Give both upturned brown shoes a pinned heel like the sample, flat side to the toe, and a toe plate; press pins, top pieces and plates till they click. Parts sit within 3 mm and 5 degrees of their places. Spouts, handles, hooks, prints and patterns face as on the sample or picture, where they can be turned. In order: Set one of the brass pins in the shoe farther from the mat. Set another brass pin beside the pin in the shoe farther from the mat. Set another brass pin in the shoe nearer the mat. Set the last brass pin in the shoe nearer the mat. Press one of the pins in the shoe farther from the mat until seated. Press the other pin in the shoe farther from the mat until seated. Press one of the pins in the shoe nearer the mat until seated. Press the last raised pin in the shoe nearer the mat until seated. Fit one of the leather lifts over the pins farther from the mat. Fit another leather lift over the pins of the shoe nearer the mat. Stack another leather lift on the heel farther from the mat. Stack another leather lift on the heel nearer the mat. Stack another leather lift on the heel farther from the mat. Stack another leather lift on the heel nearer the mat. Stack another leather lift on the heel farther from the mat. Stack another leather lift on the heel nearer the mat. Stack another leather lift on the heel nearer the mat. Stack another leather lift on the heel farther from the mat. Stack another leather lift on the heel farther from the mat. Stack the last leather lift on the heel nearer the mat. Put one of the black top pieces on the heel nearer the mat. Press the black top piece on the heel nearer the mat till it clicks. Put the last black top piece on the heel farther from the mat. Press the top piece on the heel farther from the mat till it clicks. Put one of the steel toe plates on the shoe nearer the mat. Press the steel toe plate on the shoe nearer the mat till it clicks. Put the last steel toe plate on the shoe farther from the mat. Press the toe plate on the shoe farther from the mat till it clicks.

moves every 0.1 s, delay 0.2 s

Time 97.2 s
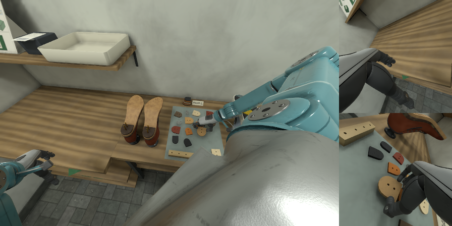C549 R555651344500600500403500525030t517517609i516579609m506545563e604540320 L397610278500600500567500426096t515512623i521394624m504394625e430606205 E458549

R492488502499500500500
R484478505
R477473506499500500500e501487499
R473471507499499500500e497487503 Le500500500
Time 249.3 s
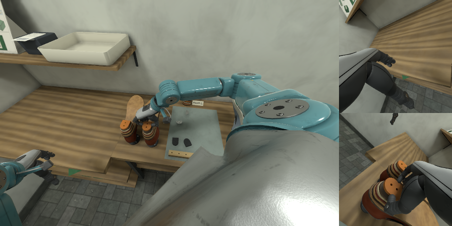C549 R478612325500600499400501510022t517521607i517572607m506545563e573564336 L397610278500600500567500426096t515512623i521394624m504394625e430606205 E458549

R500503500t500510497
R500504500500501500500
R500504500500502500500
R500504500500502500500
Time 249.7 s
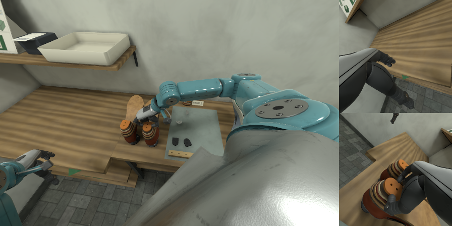C549 R478614325500600499400501510022t517521607i517572607m506545563e573564336 L397610278500600500567500426096t515512623i521394624m504394625e430606205 E458549

hold
R500501500500501500500
hold
hold
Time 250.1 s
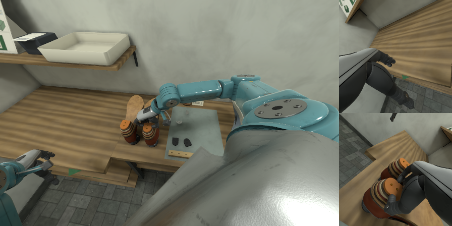C549 R478615325501600499401501512022t516521607i517572607m506545563e573565336 L397610278500600500567500426096t515512623i521394624m504394625e430606205 E458549

Rt500507498i501493498
Rt500502499i500497499
Rt500499500i500501500
Rt500498500
Rt500498500i500502500
Rt499497500i500502500
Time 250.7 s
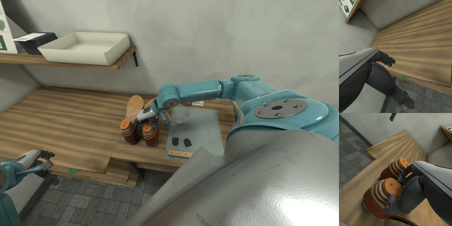C549 R478615325500600499401501513024t516520607i517573607m506545563e573565335 L397610278500600500567500426096t515512623i521394624m504394625e430606205 E458549

Rt499495501i499505501m500500502
Rm500499505
Rt500498501m500500506
Rm500500506
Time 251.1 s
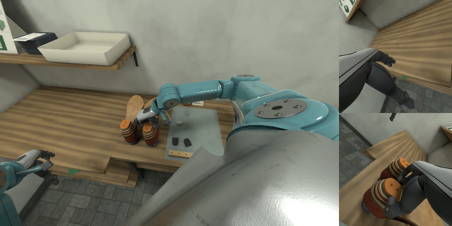C549 R478615325500600499401501513031t515515607i516578608m506544565e573565335 L397610278500600500567500426096t515512623i521394624m504394625e430606205 E458549

Rm500500506
R500498500m500499505
R500496500
R500496500
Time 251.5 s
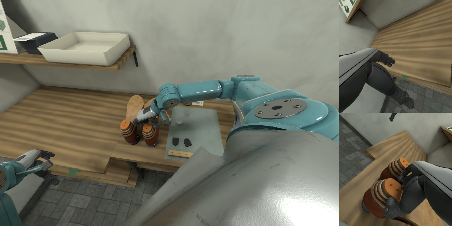C549 R478615325501600499401501513031t516515608i516579608m506544572e573565335 L397610278500600500567500426096t515512623i521394624m504394625e430606205 E458549

hold
hold
hold
Re501504498
Re501514494
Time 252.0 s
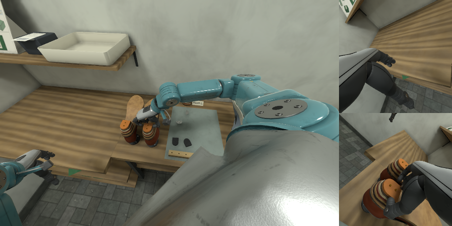C549 R478614325501600499401501513031t516515608i516579608m506543574e573564336 L397610278500600500567500426096t515512623i521394624m504394625e430606205 E458549

Re500522490
Re500525487
Re498526485
Re497528484
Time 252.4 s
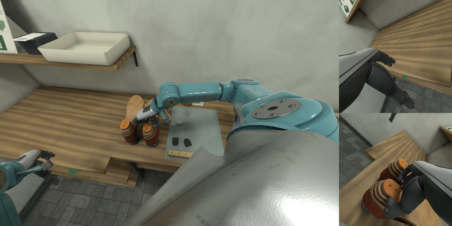C549 R478614325500600498401501513031t516515608i516579608m506543574e573570333 L397610278500600500567500426096t515512623i521394624m504394625e430606205 E458549

Re495530482
Re492530480
Re490530478
Re487530476
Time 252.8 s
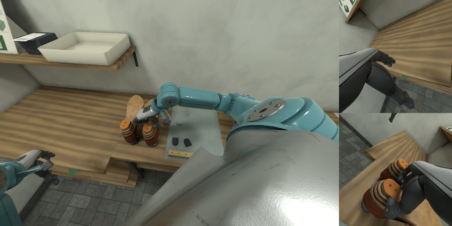C549 R478614325500600498401501513031t516515608i516579608m506543574e572582326 L397610278500600500567500426096t515512623i521394624m504394625e431606205 E458549

Re489523481
hold
hold
R503489500
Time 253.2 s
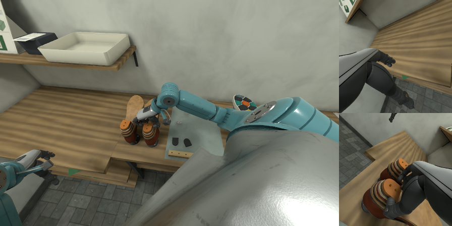C549 R478614325500600498401500513031t516515608i516579608m506543574e568593317 L397610278500600500567500426096t515512623i521394624m504394625e431606205 E458549

R509479501
R526482504500499500500
R543493507e545483494
R551507508500498500500e557481483
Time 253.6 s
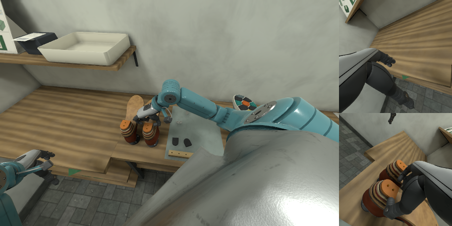C549 R481608326500600499401500513031t516515608i516579608m506543574e572590319 L397610278500600500567500426096t515512623i521394624m504394625e431606205 E458549

R550520508500497500500e557481475
R541535506500497500500
R530547505500498500500
R521554503501498499500
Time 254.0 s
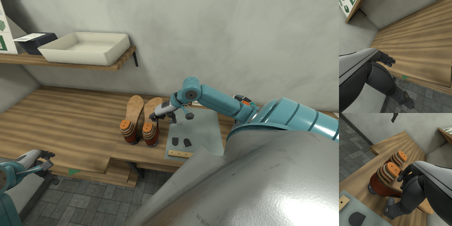C549 R499612329500600499400500510031t516515608i516579608m506543574e590584312 L397610278500600500567500426096t515512623i521394624m504394625e430606205 E458549

R515555502501498499500
R511551501501498500500
R509544501501498500500
R507535500e496510490
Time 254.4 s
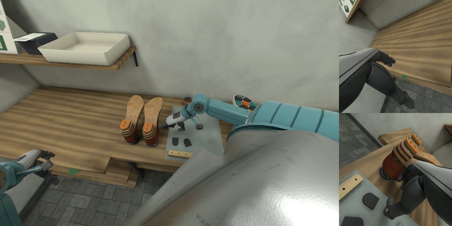C549 R510634330500600499400500506031t516515608i516579608m506543574e598585301 L397610278500600500567500426096t515512623i521394624m504394625e430606205 E458549

R504526500
R501514500
R500504500
hold
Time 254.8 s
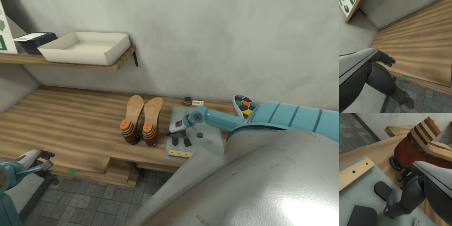C549 R513649330500600500400500505031t516515608i516579608m506543574e598589296 L397610278500600500567500426096t515512623i521394624m504394625e430606205 E458549

hold
R500500494500501500500t500501499i500499499
R500500490500502500500
R500499492
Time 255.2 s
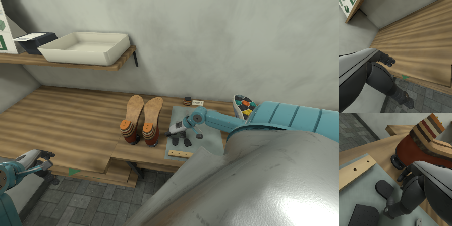C549 R513650330500600500400500505031t516515608i516579608m506543574e597589296 L397610278500600500567500426096t515512623i521394624m504394625e430606205 E458549

hold
hold
hold
R500504500
R500508500
